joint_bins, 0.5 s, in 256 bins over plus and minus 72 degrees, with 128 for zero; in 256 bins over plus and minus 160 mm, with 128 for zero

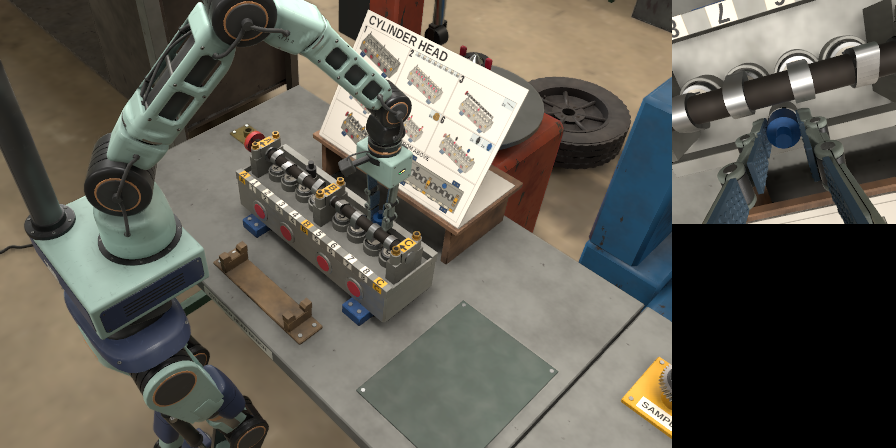R joints 35 33 15 109 -13 40 -14, 462 -185 162, 0 0 -100, -3 100 0, 27. Torso joints 426. Base. Camera -248 -859 1120, 46 53 -71, 75 -66 0

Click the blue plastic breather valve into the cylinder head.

128 129 128 127 128 129 128 79 128 128 128 128
